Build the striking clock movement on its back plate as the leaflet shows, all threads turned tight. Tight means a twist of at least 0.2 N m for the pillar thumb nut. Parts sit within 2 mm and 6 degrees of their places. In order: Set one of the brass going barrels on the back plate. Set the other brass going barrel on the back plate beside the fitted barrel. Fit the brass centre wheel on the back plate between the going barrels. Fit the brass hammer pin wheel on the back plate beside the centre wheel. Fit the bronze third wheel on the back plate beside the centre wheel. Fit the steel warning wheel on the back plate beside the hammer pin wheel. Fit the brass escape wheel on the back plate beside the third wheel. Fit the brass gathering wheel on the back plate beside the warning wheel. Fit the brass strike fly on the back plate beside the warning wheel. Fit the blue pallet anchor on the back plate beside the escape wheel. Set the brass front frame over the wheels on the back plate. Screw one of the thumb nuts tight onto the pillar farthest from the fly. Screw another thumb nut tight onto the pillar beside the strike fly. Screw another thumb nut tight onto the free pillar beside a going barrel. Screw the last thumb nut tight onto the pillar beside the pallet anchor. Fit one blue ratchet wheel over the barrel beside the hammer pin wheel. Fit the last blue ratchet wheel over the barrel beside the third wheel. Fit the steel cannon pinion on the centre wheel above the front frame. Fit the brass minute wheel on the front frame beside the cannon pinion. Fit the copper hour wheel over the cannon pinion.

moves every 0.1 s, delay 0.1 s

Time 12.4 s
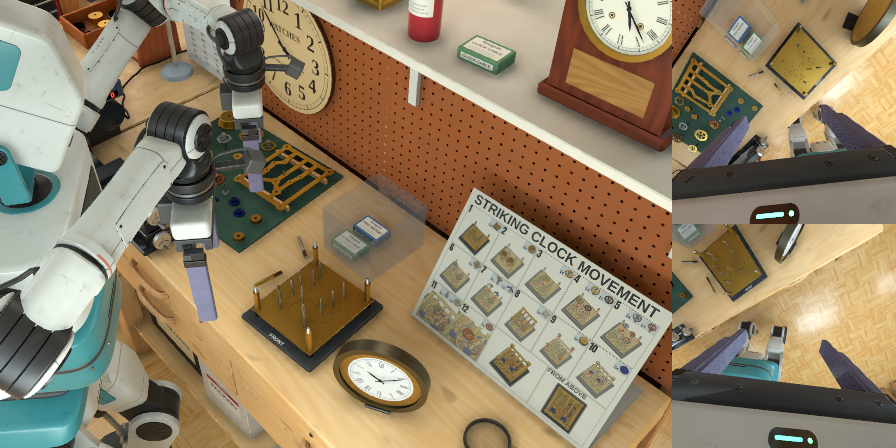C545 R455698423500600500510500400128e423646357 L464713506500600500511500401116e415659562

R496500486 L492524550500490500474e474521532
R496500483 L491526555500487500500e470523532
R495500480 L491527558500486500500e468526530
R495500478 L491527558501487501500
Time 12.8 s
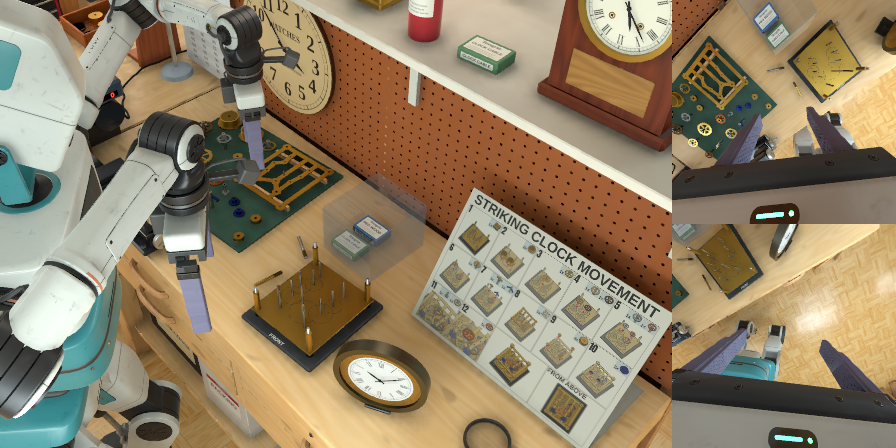C545 R453698417500600500510500400128e420648352 L461723528501600499525499403069e404669576

R495500476 L491526557501487501500
R494500476 L491527558501486500500
R494500477e489509484 L491527559501486500500
R494500478e489508486 L491526558501487500500
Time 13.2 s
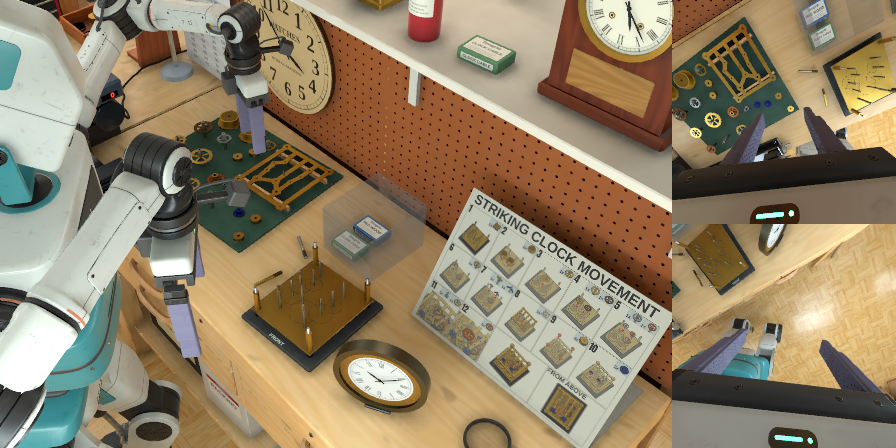C545 R451698407500600501510501400128e417653344 L457735553500600499544499410068e390682586

R495499479 L491525558501486500500
R496500481 L491525559501486501500
R496500485 L491525559501487501500
R497500488 L491525559501487500500
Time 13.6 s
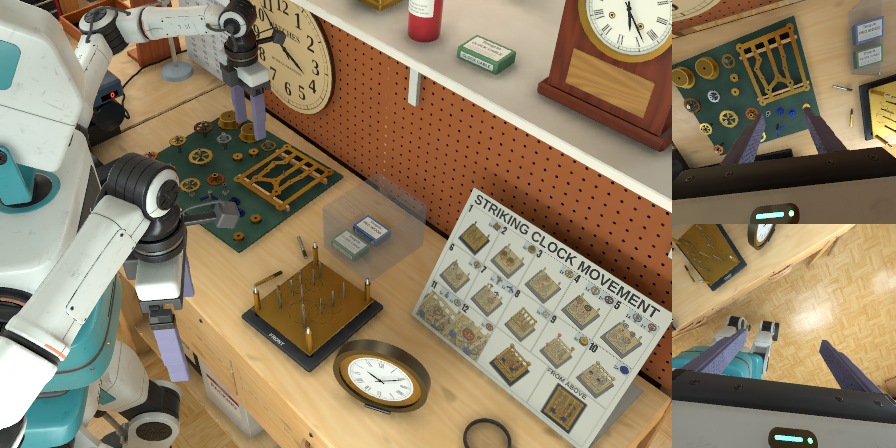C545 R449698398500600501510501400128e413657337 L453747578500600499562499421068e380694590

R498500491 L492525560501486500500
R499500494 L492524560501486500500
L492523560502487500500
L492523560502487499500
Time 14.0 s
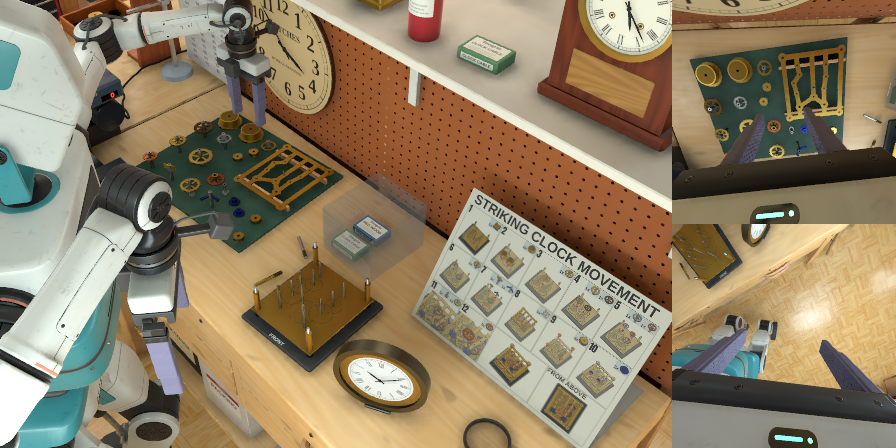C545 R448698394500600500510500400128e411660335 L448758604499600498577499436068e375699591

L493525559501486499500
L494527555501487500500
L496533540502489500500
L499537523502492499500
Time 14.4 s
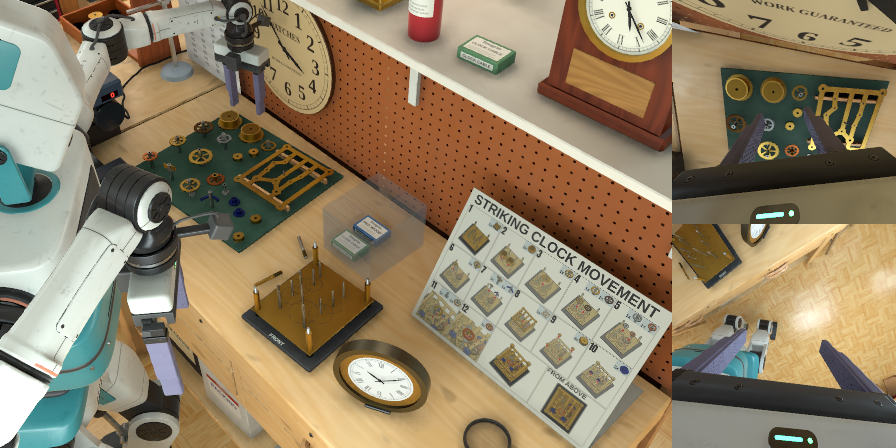C545 R448698394500600500510500400128e411660335 L444769629499600498588500452068e380699591

L501533510
L502525503
L502513500
hold
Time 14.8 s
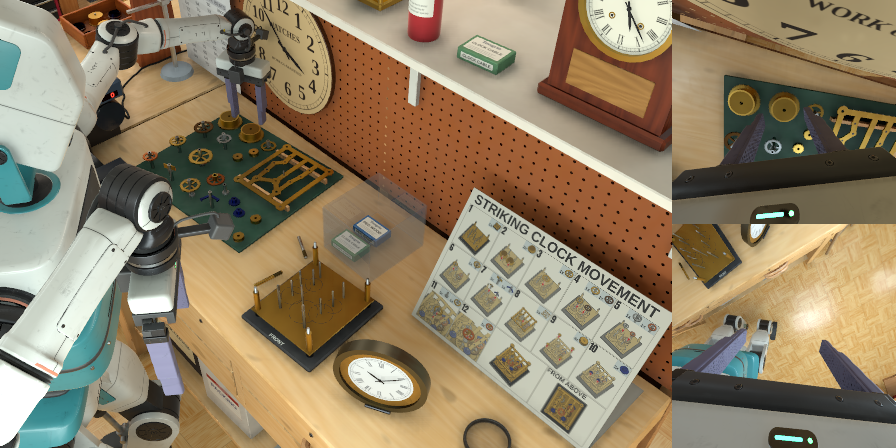C545 R448698394500600500510500400128e411660335 L443783635500600500591500459068e385701590

hold
L501500500500499500500
hold
L500500500
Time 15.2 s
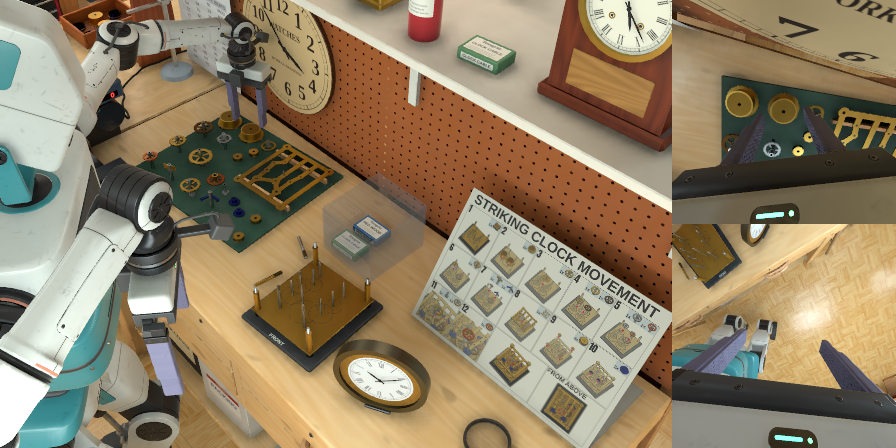C545 R448698394500600500510500400128e411660335 L444784635500600500591500459068e385701590

L500501500
L500506500
L500512501
L500516501
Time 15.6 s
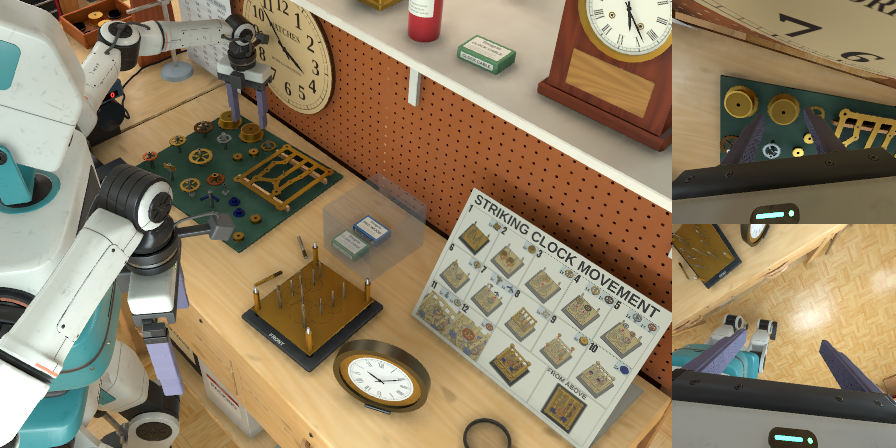C545 R448698394500600500510500400128e411660335 L444786635500600500591500459068e386701590

L500517501
L500514500
L500510500
L500505500
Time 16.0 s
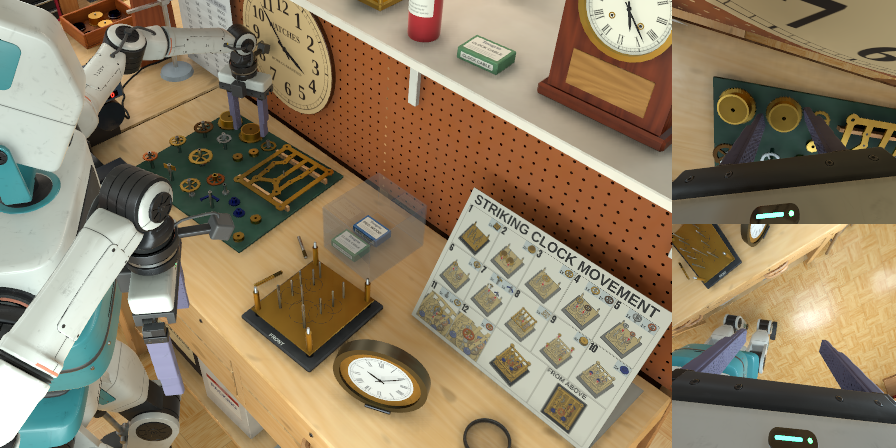C545 R448698394500600500510500400128e411660335 L444793635500600500591500459068e388703590

hold
hold
L500500500500500500473
hold
hold
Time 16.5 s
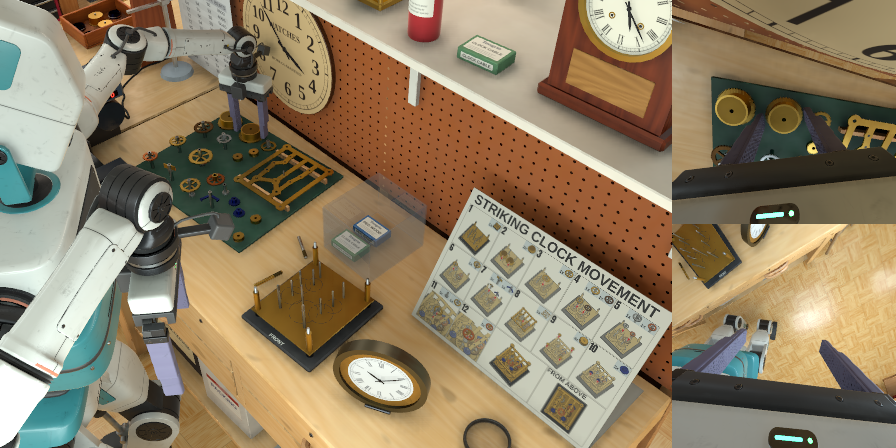C545 R448698394500600500510500400128e411660335 L443793635500600500591500459065e388703590

hold
hold
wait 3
L500488500
L501476498
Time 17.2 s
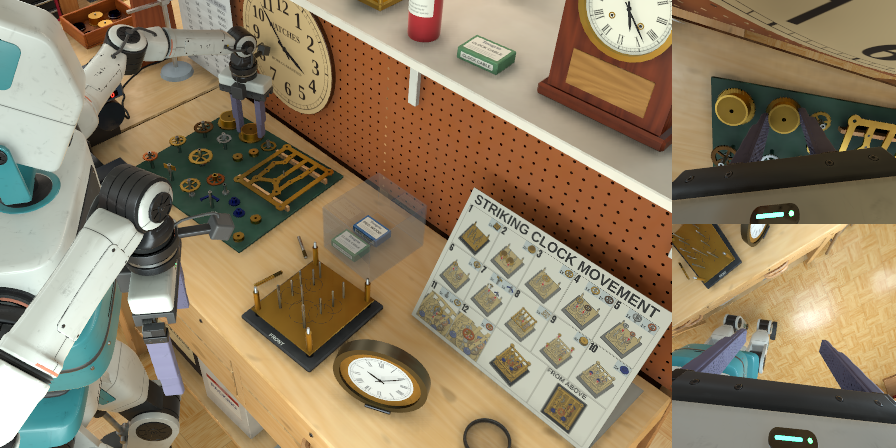C545 R448698394500600500510500400128e411660335 L443793635500600500591500459051e388703590

L503464488
L504458477
L507459463500501500500
L508466450500502500500
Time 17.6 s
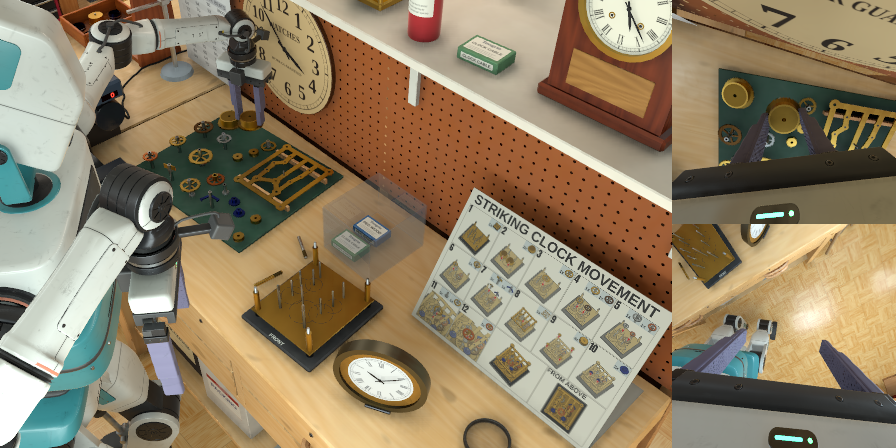C545 R448698394500600500510500400128e411660335 L445778629500600501591500459051e381701591

L510474442499503501500
L511480439499504501500
L511486437499504500500
L511490435499504500500
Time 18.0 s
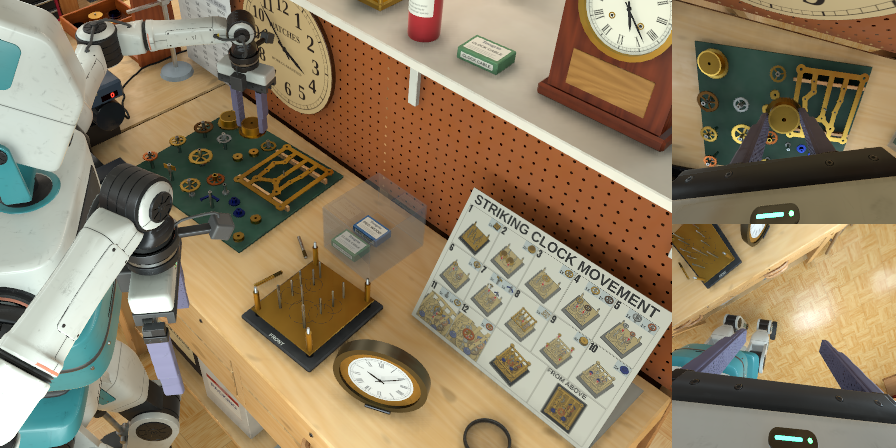C545 R448698394500600500510500400128e411660335 L450767604500600501589501455051e375701591

L511493434498504500500
L511495435498504501500
L511497435499504501500e522489497
L511499434499505500500e528486495
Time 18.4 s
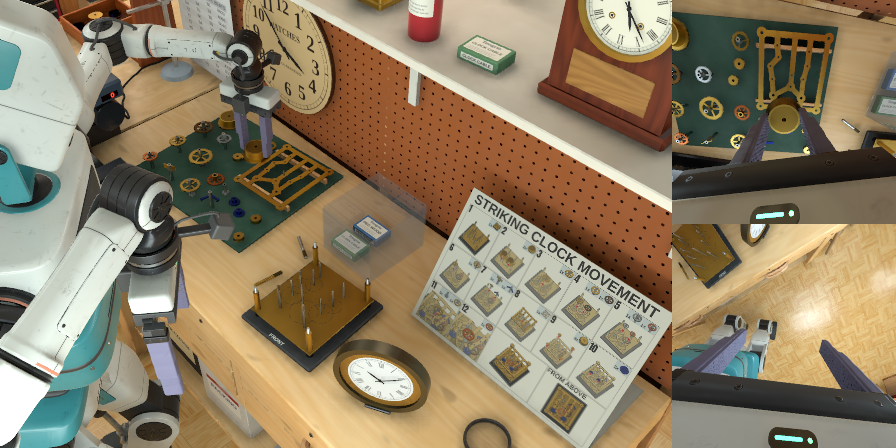C545 R448698394500600500510500400128e411660335 L455764576500600501586500450051e380699591

L511499434499505500500e531484493
L511500434499504500500
L512500434499504500500
L511500434499504500500
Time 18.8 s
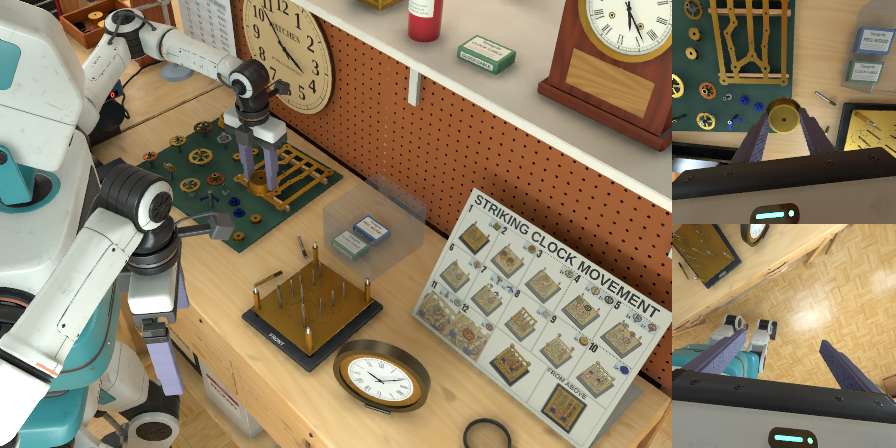C545 R448698394500600500510500400128e411660335 L460764549500600501583501444051e393693588

L511500435499504500500
L511500434498505500500e546486472
L511500434498505501500e546486467
L511499435499504500500e545489462
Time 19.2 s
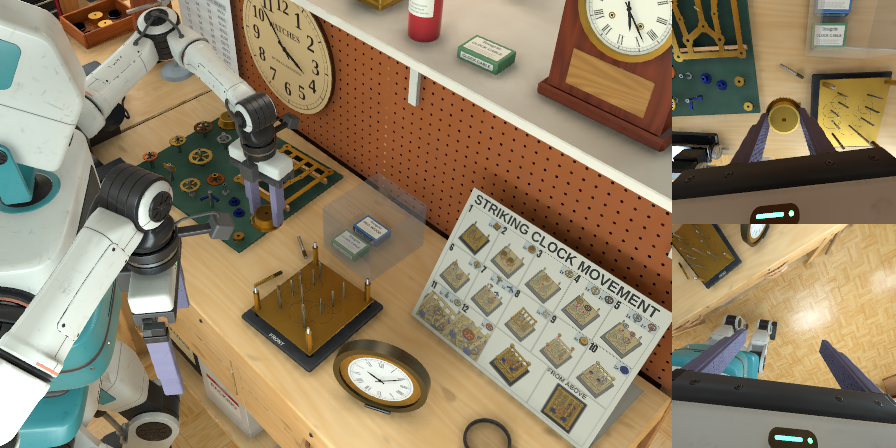C545 R448698394500600500510500400128e411660335 L464764521500600501579501439051e413687578

L511500436e542493459
L510500439e538495456
L510500446e530496460
L507502457
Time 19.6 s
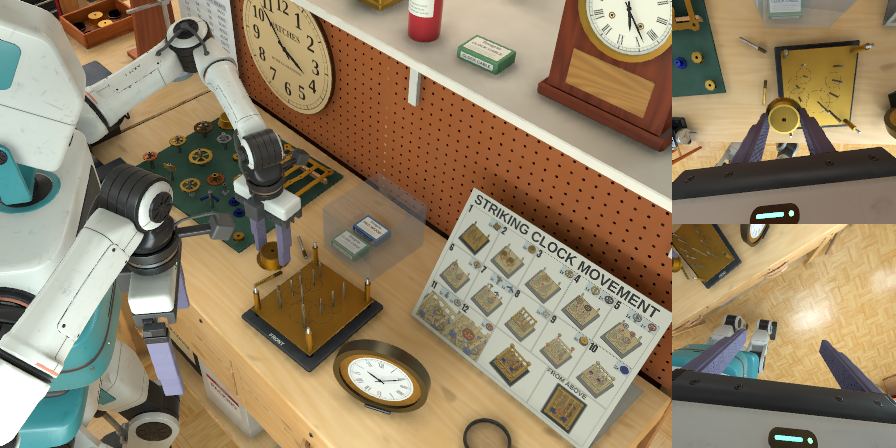C545 R448698394500600500510500400128e411660335 L469764494500600501578501437051e432683560

L504507474
L502510488
L501507497
hold
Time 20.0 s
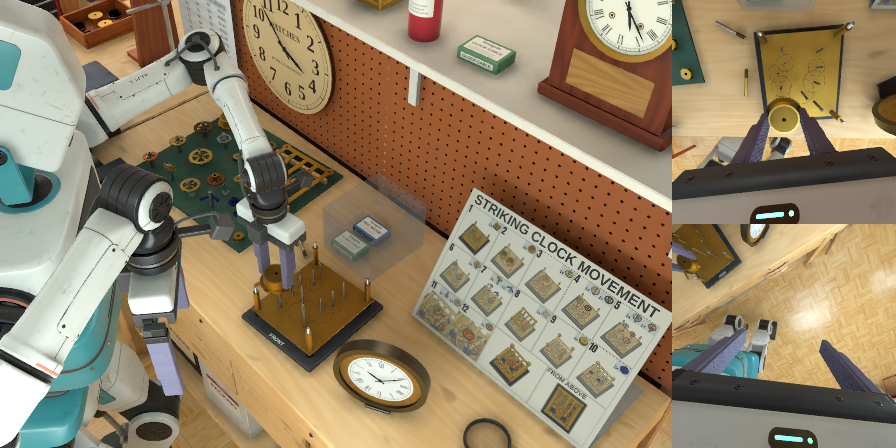C545 R448698394500600500510500400128e411660335 L471768484500600500578500437051e439684550

L500500500
hold
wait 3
L501501500500499500500
L501504500500498500500
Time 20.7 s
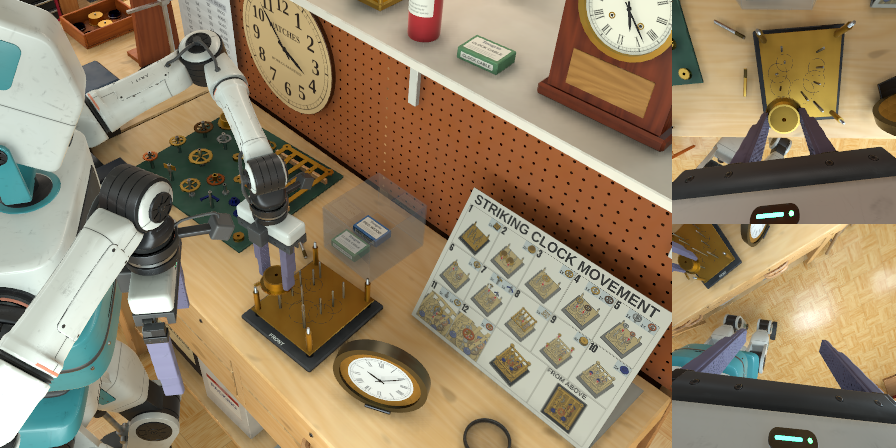C545 R448698394500600500510500400128e411660335 L471768484500600500578500437051e439685550

L500505500500497500500
L500505500500497500500
L500505500500497500500
L500505501500496500500
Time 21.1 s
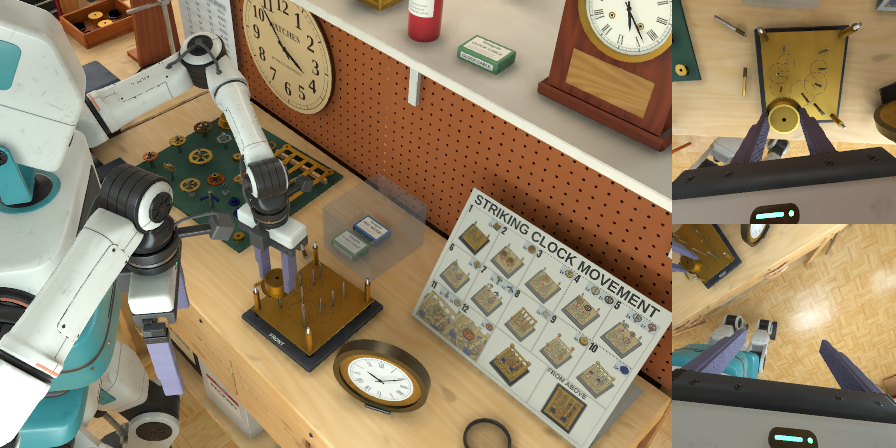C545 R448698394500600500510500400128e411660335 L471771484500600500580500440051e439686550

L500504501500496500500
L500504500500497500500
L500505500500497500500
L500505500500499500500
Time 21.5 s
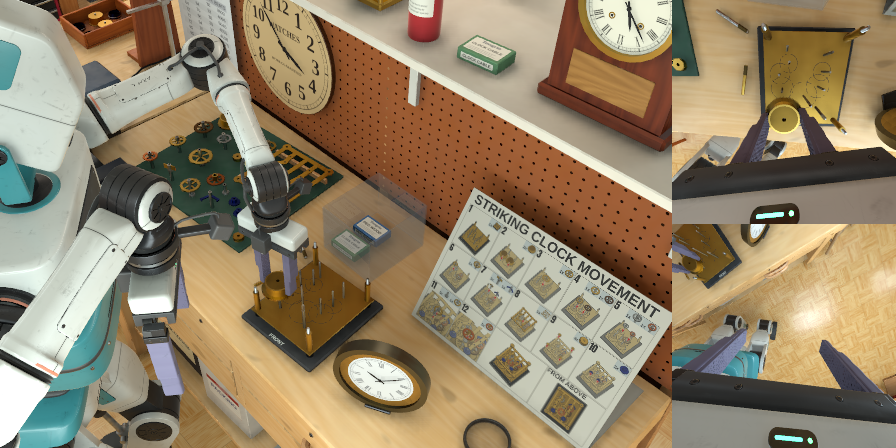C545 R448698394500600500510500400128e411660335 L471773485500600500583500445051e439687550

L499503499500506500500
L498501498500513500500
L498501500500516500500
L499499501500513500500
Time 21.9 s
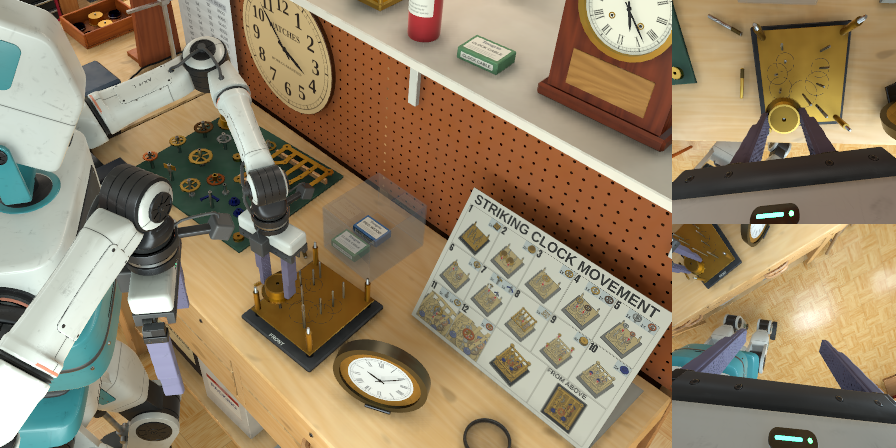C545 R448698394500600500510500400128e411660335 L471774484500600500576500435051e440688550

L500499500500501501500
L501499498500491501500
L500500499500492500500
hold
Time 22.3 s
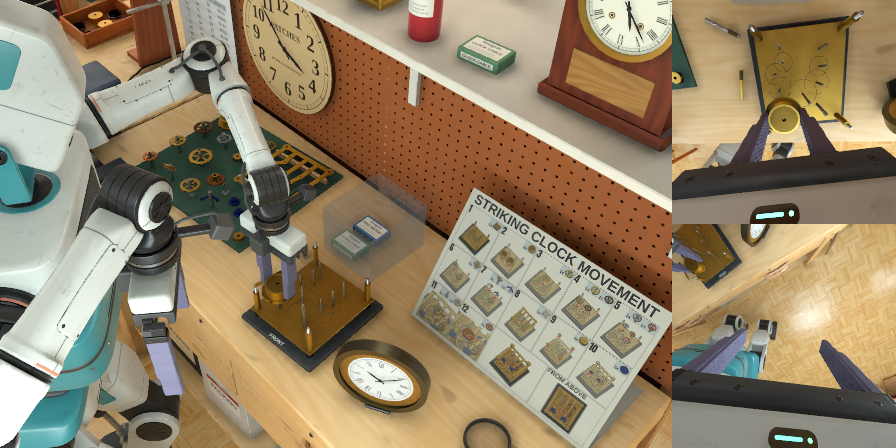C545 R448698394500600500510500400128e411660335 L471774484499600500577501436051e440688550

L500501500
L500502500
hold
hold
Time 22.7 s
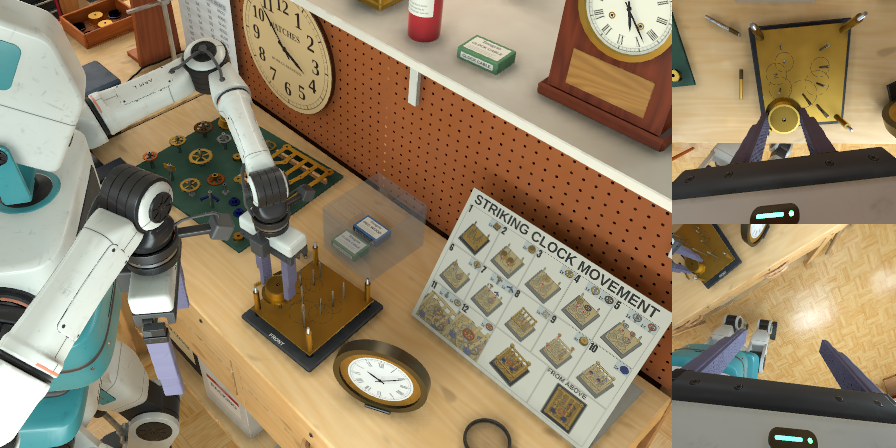C545 R448698394500600500510500400128e411660335 L471775484500600500577500436051e440689550

L500500500
L500507500
L499516500
L500521500e503507497
L500521500
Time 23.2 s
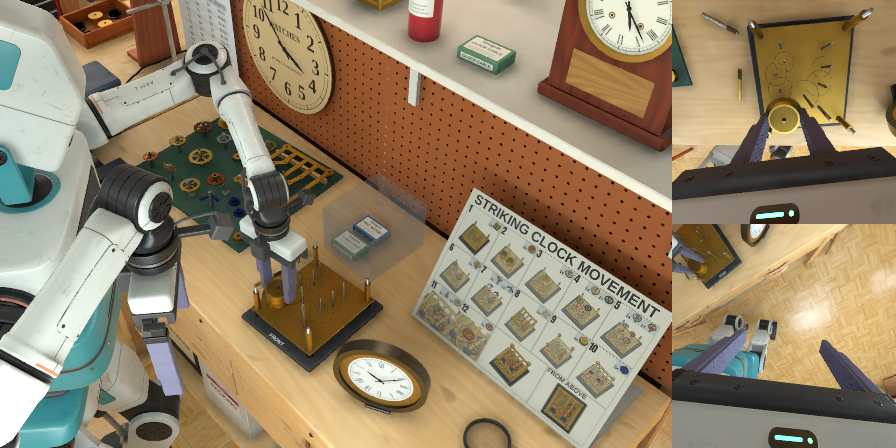C545 R448698394500600500510500400128e411660335 L471779484500600500577500436051e440691550

L500517500
L499512500
L499506500
hold
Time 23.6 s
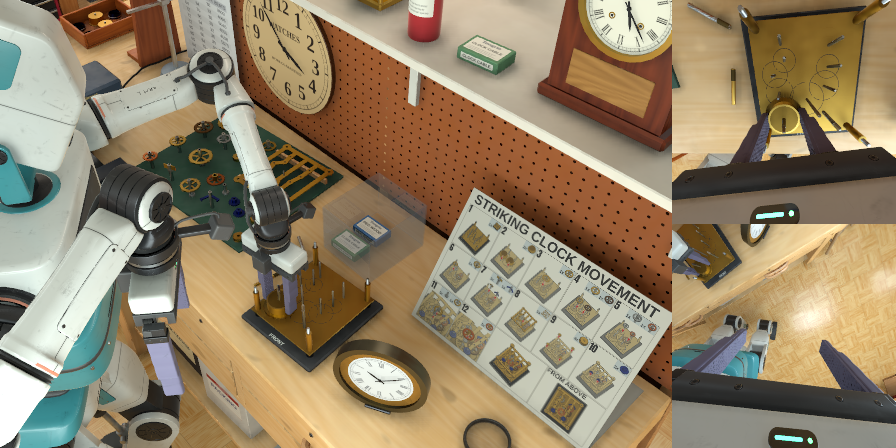C545 R448698394500600500510500400128e411660335 L471787484500600500577500436051e442694549

hold
L500500500500500500510
L500500500500500500507
hold
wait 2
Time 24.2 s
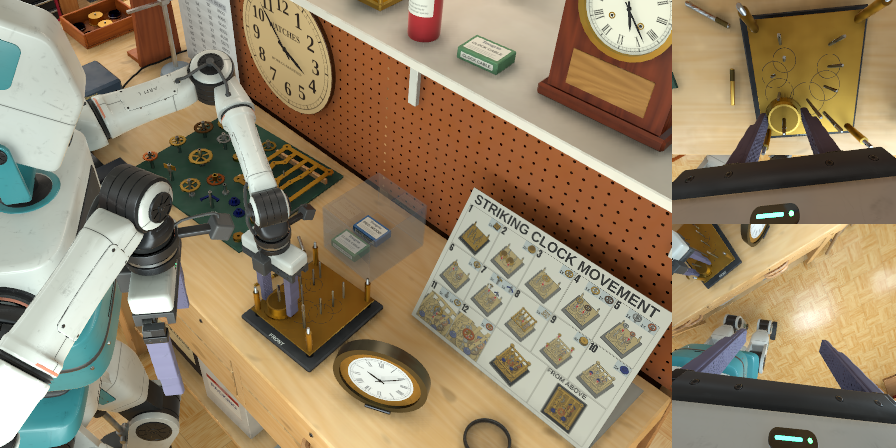C545 R448698394500600500510500400128e411660335 L471787484500600500577500436058e442694549

L500500500
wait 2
L500488500
L500475500500499500510
L500462500
L500454500
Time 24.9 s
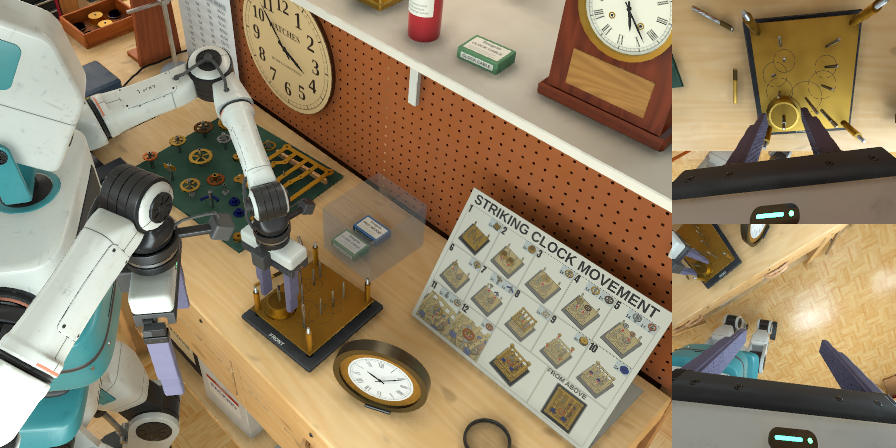C545 R448698394500600500510500400128e411660335 L471782484500600500578500437058e441692549

L499446503
L497445510e486473510
L492460530500498501500e478480523
L487480550500496501500
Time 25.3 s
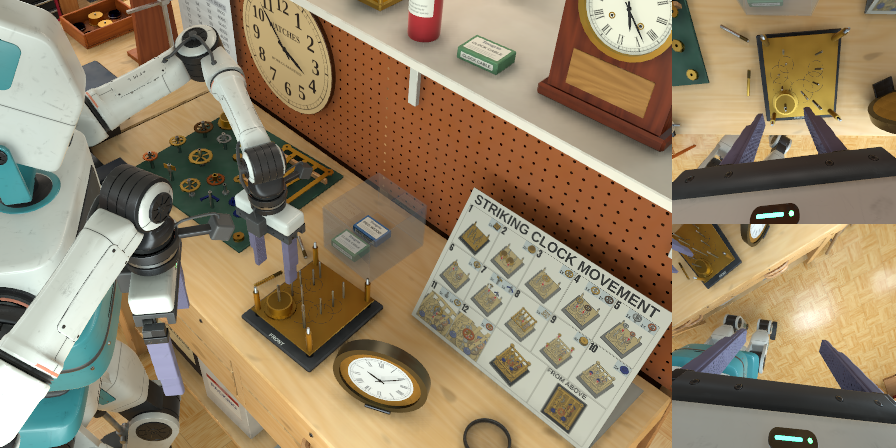C545 R448698394500600500510500400128e411660335 L471760486501600500578500437068e436681553

L485494561500495501500
L484499563500495500500
L484500562501494500500
L484501562501494501500e454512535
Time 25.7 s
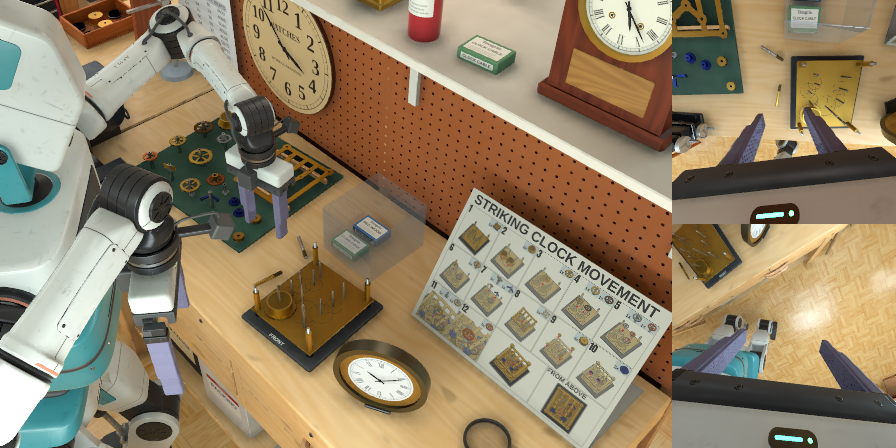C545 R448698394500600500510500400128e411660335 L465754510501600499582499442068e420682571

L484501562501494501500e453513530
L484500563501494501500e453515525
L483501563501494501500e453518521
L484501563501494501500e456519516
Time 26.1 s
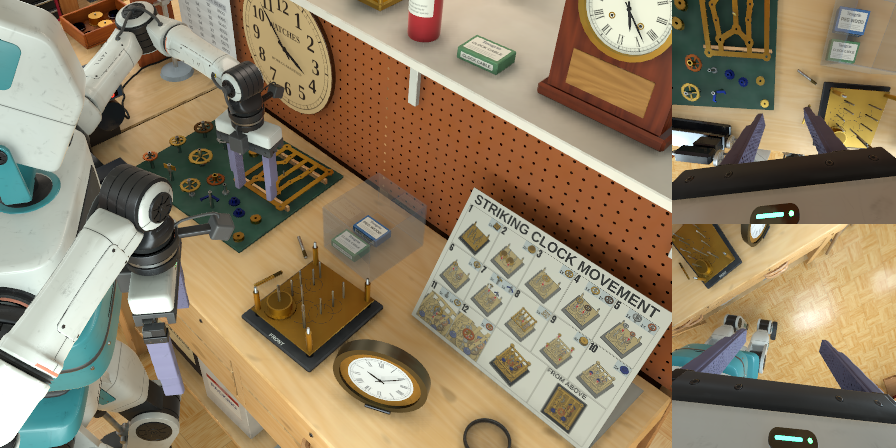C545 R448698394500600500510500400128e411660335 L457754537500600499587499450068e399688585

L485501563501495500500
L485500563501495500500
L484500564502494501500
L484501564502494501500
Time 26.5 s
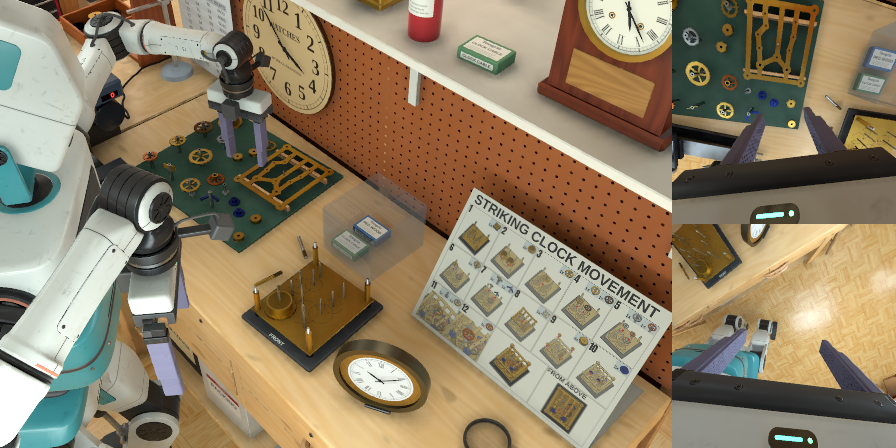C545 R448698394500600500510500400128e411660335 L450754564501600499590499457068e380697591

R500500500 L484502563501494500500
L484503563501494500500
L484505564501494501500
L485506564502494501500
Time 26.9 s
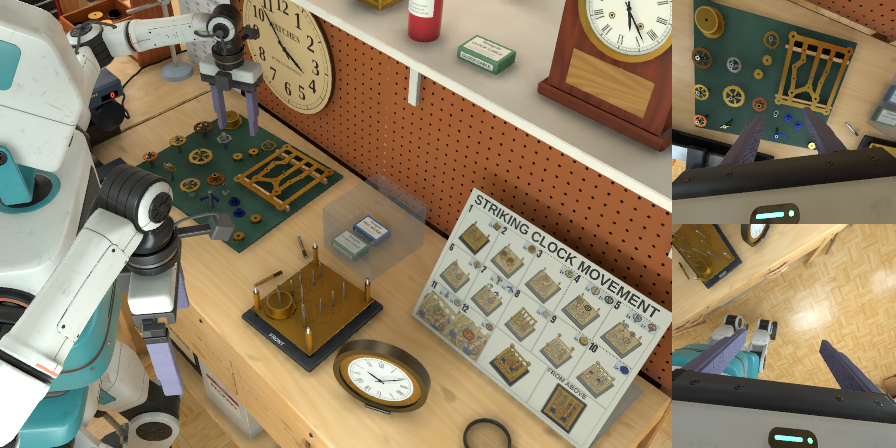C545 R448698394500600500510500400128e411660335 L443755591500600499594499465068e369703591

L485509563502494500500
L485511563502494500500
L485515563501494500500
L486520561501495500500
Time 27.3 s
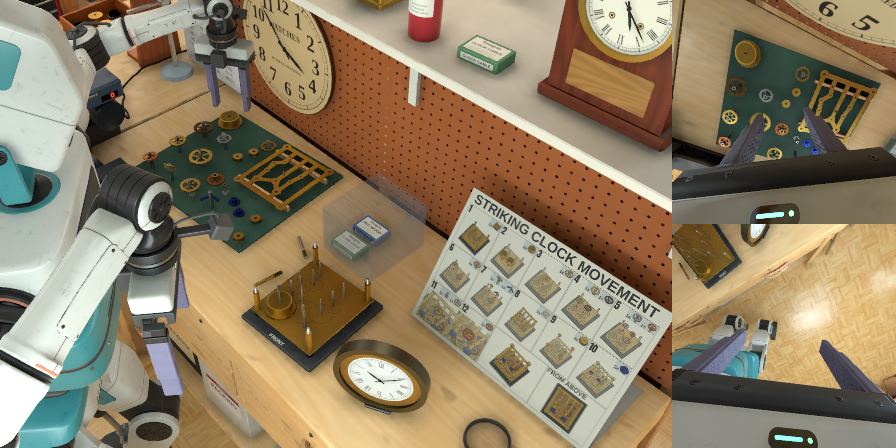C545 R448698394500600500510500400128e411660335 L436758618500600499596499474068e367704591

L486527557502495501500
L487533552502494501500
Re500500500 L491537541e525495499
L494539528502498500500
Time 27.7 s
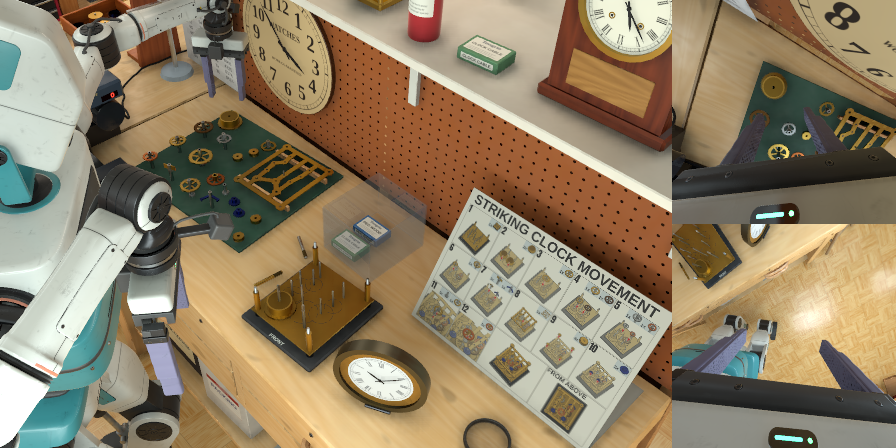C545 R448698394500600500510500400128e411660335 L430770641500600498598500482068e375702591

L497532517
L498525508502499500500
L500513503
L501504501
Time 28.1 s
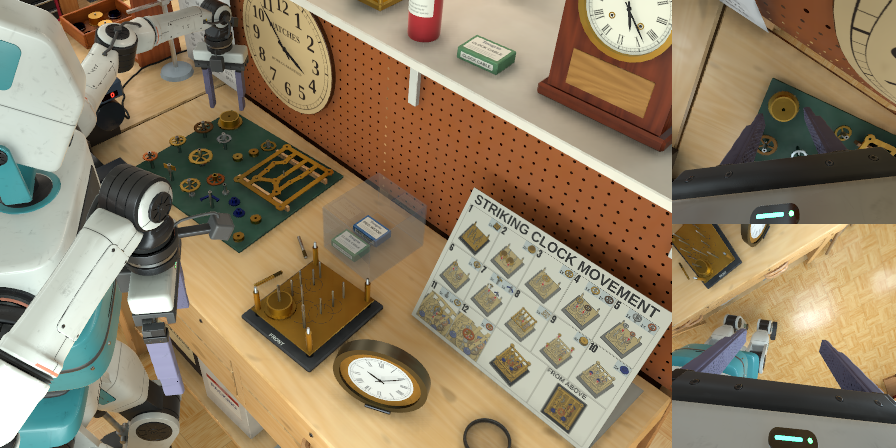C545 R448698394500600500510500400128e411660335 L428784649500600499599500484068e384703590

hold
hold
L500506501
L500513501
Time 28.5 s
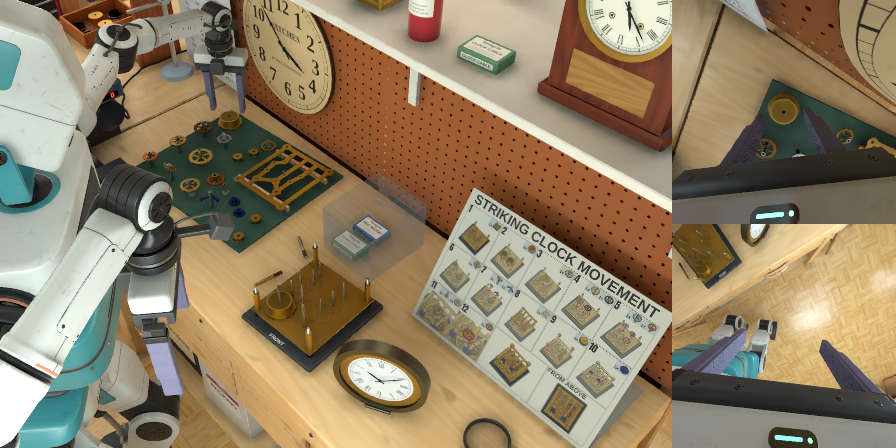C545 R448698394500600500510500400128e411660335 L428785649500600500599500484068e384703590

L500516501
L500515501
L500513500
L500510500
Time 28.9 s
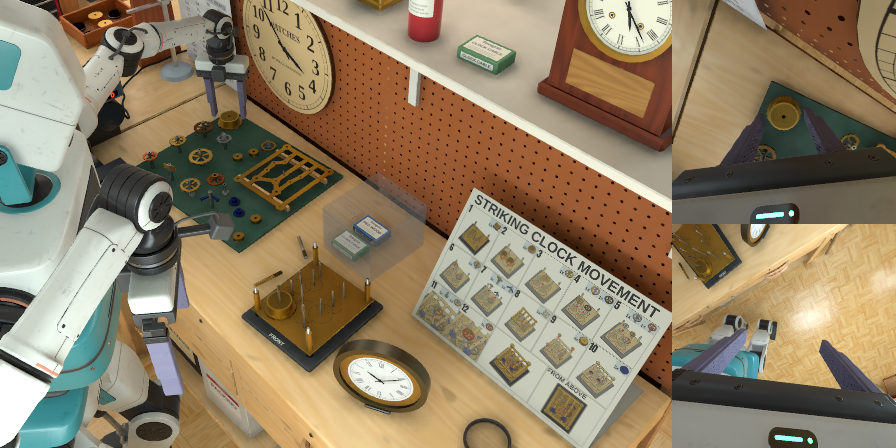C545 R448698394500600500510500400128e411660335 L428791650500600500599500484068e386705590

L500505500
hold
hold
L500500500500500500473
hold
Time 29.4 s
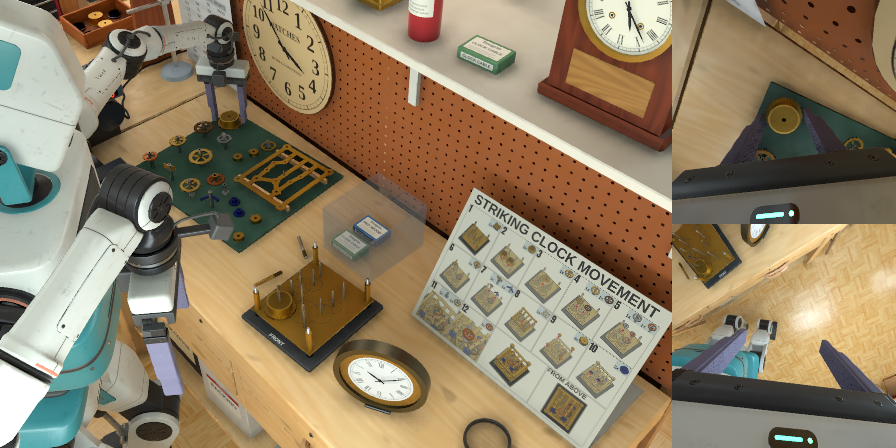C545 R448698394500600500510500400128e411660335 L428793650500600500599500484068e387706590

hold
hold
hold
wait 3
L501489500
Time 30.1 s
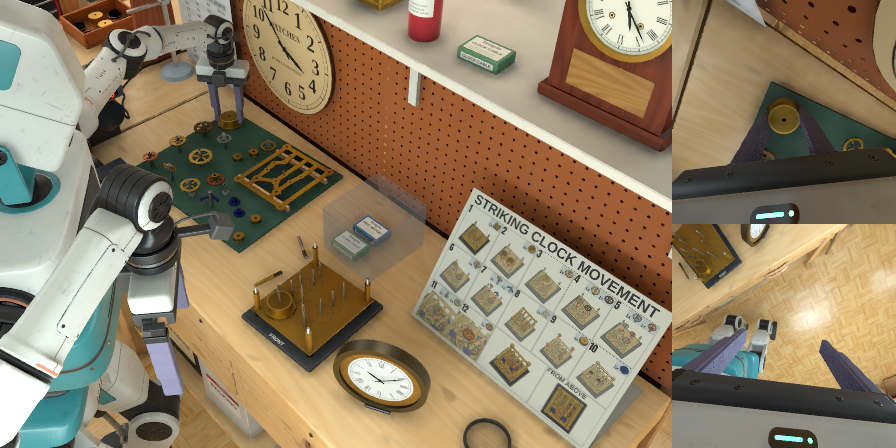C545 R448698394500600500510500400128e411660335 L428793650500600500599500484051e387706590

L501476498
L502464492
L504456485
L509454473
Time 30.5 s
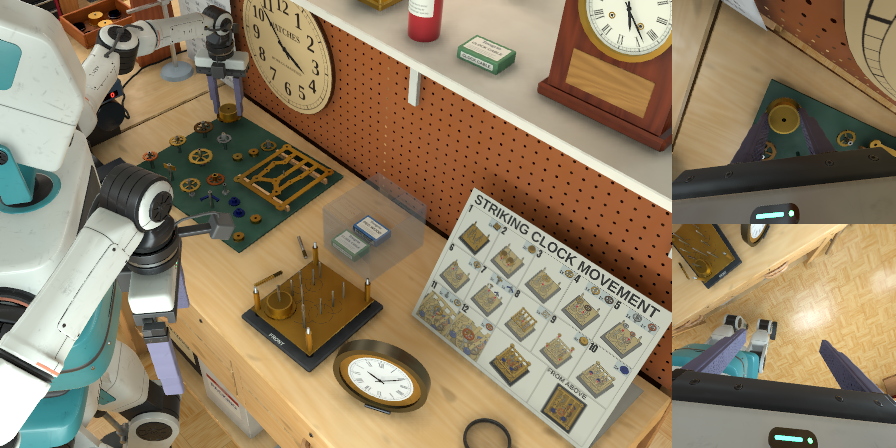C545 R448698394500600500510500400128e411660335 L428785648500600500599500484051e382703591

L512456461
L515463452
L516470447
L517476443
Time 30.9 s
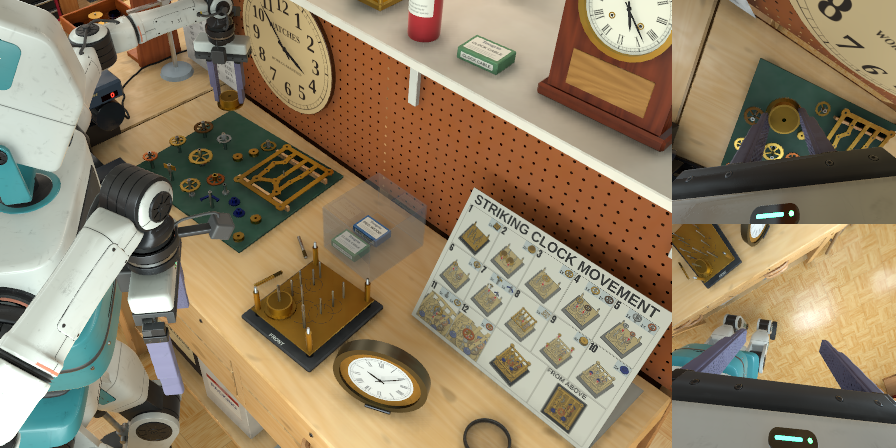C545 R448698394500600500510500400128e411660335 L433766633500600501599500484051e371703591

L518480441
L518485440
L518489439
L519491438
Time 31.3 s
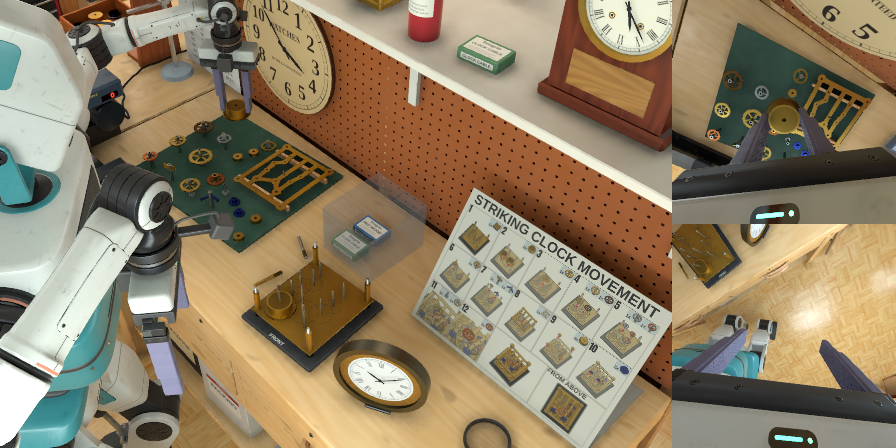C545 R448698394500600500510500400128e411660335 L441757609500600501599500484051e369703591

L519493438
Re500500500 L519494437e522486499
L519496437
L519496438
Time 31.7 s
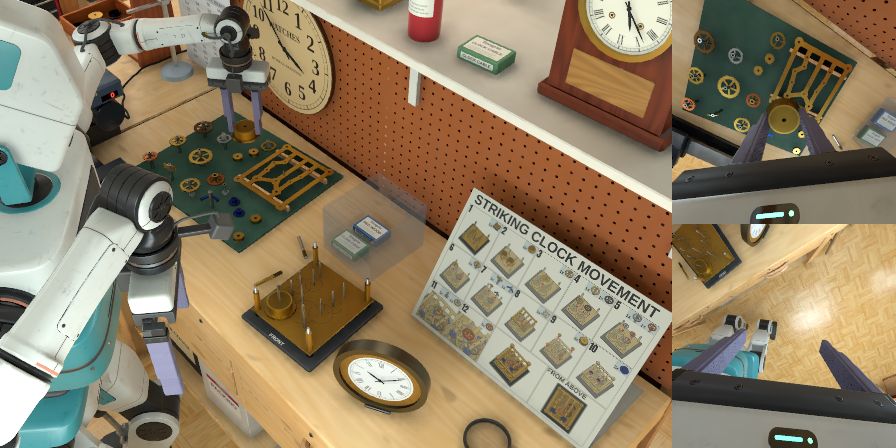C545 R448698394500600500510500400128e411660335 L449754583500600501599500484051e376699591

L518499437
L519500437
L519500437e541481487
L518500437e544479482
